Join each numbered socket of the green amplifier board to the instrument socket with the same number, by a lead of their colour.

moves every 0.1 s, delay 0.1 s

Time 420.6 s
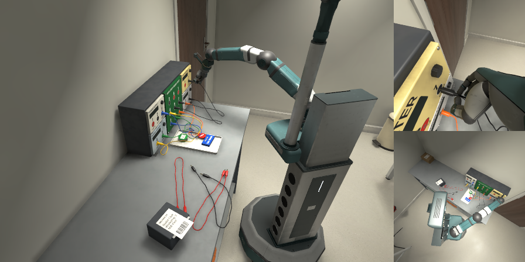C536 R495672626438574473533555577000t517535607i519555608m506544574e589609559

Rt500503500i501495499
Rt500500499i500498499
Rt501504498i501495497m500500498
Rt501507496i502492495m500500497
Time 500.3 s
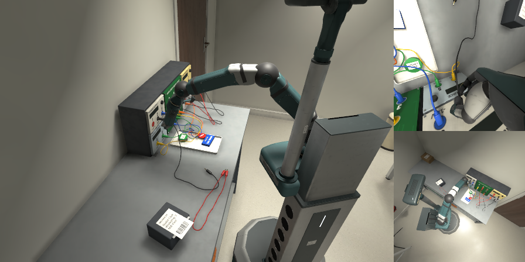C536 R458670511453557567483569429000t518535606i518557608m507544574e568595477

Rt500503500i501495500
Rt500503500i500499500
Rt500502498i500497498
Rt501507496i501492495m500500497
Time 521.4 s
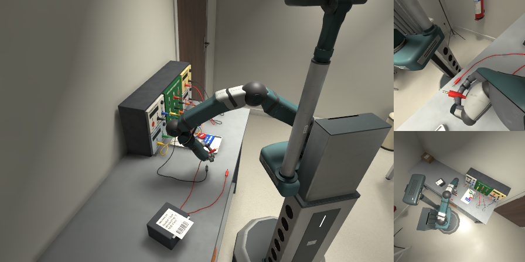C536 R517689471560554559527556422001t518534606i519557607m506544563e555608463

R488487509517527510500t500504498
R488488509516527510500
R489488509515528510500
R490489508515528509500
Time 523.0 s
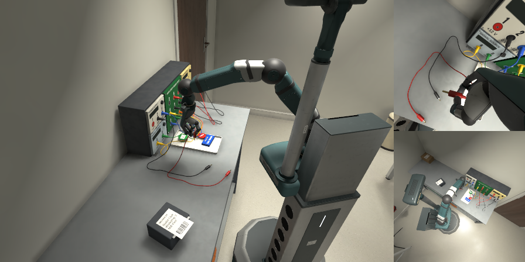C536 R499671481556575466438566543001t518534606i519556608m506545562e572590474

R489493507502532509500
R489493506501532510500
R490494506500532511500
R489495506499531511500
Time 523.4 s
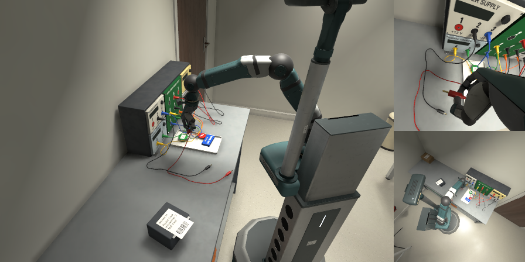C536 R492669484523582448458556571001t518534606i519556607m506545562e579585474

R487496506498531511500
R486497506497532511500
R485498506495532511500
R485498507494531511500
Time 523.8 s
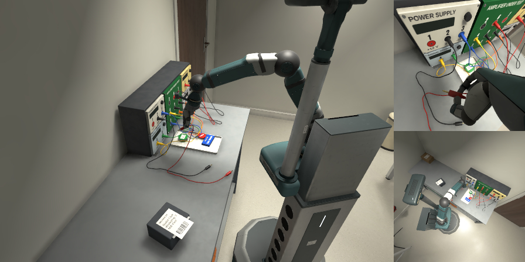C536 R485667486483581444486555583001t518534606i519556607m506545562e583582473

R483499507493530512500
R482500506492530512500
R481501506491529512500
R480502506490527512500
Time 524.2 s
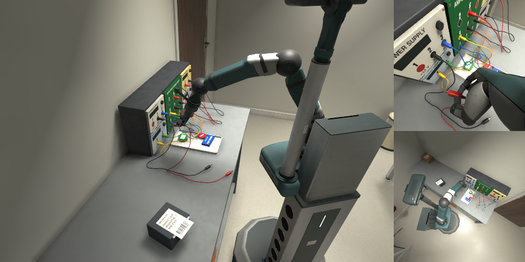C536 R476666489445569452513563576001t518534606i519556607m506545562e585581473

R479503507491523510500
R478505507493517508500
R477507507495510505500
R477508507498505502500
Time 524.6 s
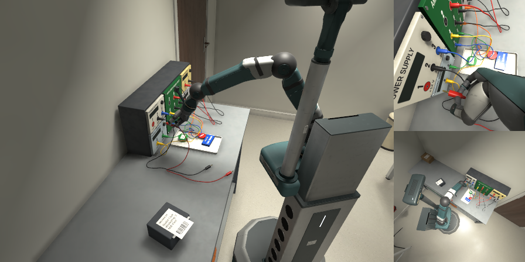C536 R465668492424555465525574562001t518534606i519556607m506545562e581583473

R480508506499502501500i501492495
R484506505i502491495
R491503503i501492496
Rt500506497i501495498
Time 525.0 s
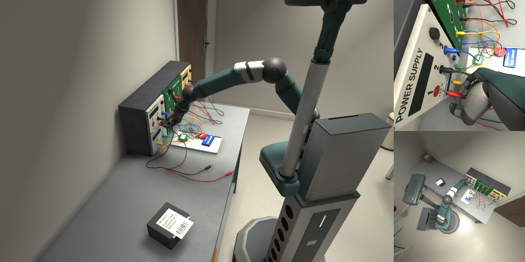C536 R457671495422553467526576560001t518534606i519556607m506545562e573589475

Rt500505498
hold
R500500501
hold
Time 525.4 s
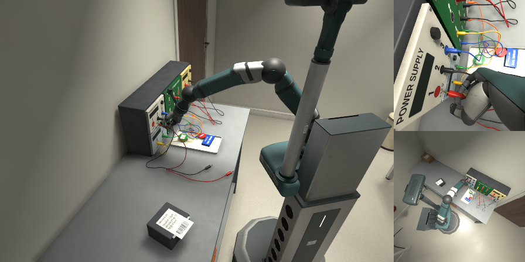C536 R457671495422553467526576560002t518534607i519556608m506545562e573590475

hold
hold
R500499500500499497500
R500499500500497494500
R500500500501495492500
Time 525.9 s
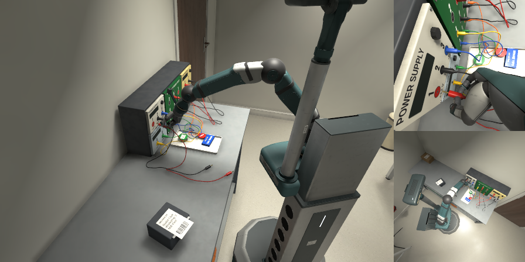C536 R457671495423555467527575560002t518534607i519556608m506545562e572590475

R500500500501494491500
R498499500500496492500
R496499501500498495500
R494500502
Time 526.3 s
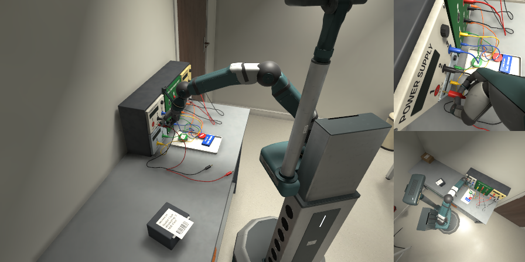C536 R457671495433564462532571563002t518534607i519556608m506545562e568594476

R493500502
R493500502
R494500502
Rt500507497i501494497
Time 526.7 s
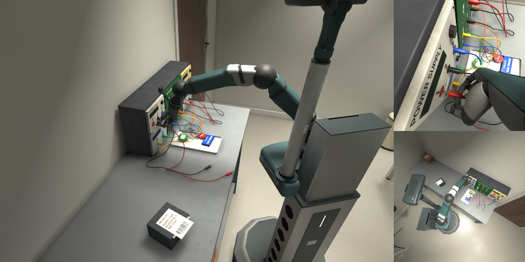C536 R454671496434565461532571563002t518534607i519556608m506545562e566597477

Rt500508496i501493496
Rt500507497i501494497
Rt500506498i501495498
hold
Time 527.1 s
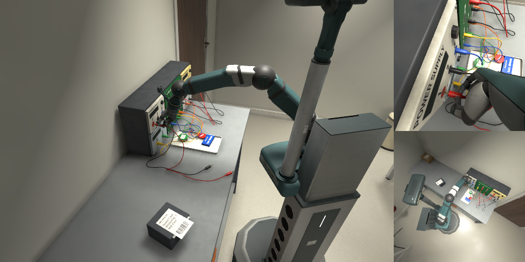C536 R453671496434565462532571563002t518534607i519556608m506545562e565597477

hold
Rt500506497
R499500500
hold
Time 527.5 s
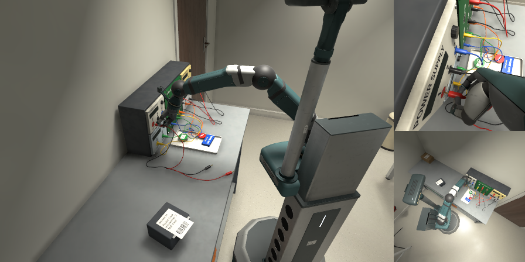C536 R453671496434565462532571563002t518534607i519557608m506545562e565597477

Rt501507497i501494497
Rt501508496i501493496
Rt501509496i502492496
Rt501510495i502491495
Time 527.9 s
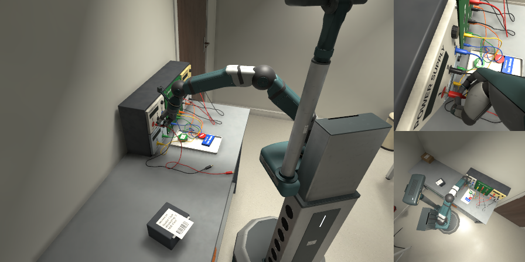C536 R453671496434565462532571563002t518534607i518556608m506545562e565597477

Rt501511495i502490495
Rt501511494i501490494
hold
Rt501510495i502491495
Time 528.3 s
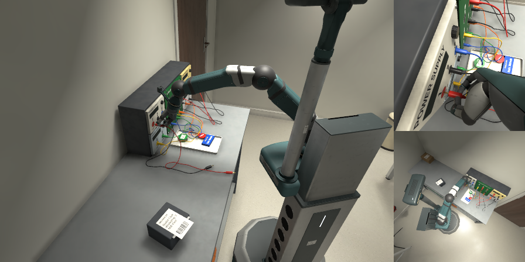C536 R453671496434565462532571563001t517534607i519556608m506545562e565597477

Rt501508496i502493496
Rt501505498i501495498
Rt501506497
Rt501507497i501493497
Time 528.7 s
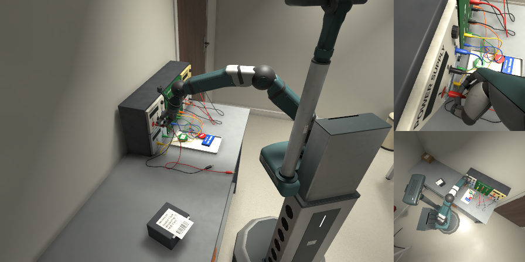C536 R453671496434565462532571563001t518534607i519556608m506545562e565597477

Rt501506497i501494497
hold
Rt501507496i501493496
Rt501508496i501492496
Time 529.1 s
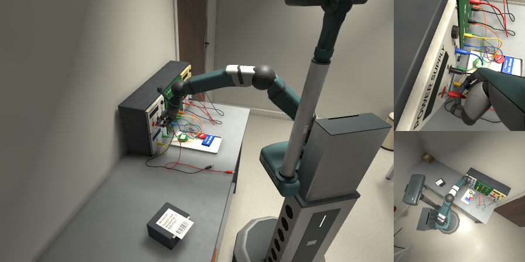C536 R453671496434565462532571563002t518534607i519556608m506545562e565597477

Rt501509495
Rt500508496
R497500501t501509496
R494500501500499499500
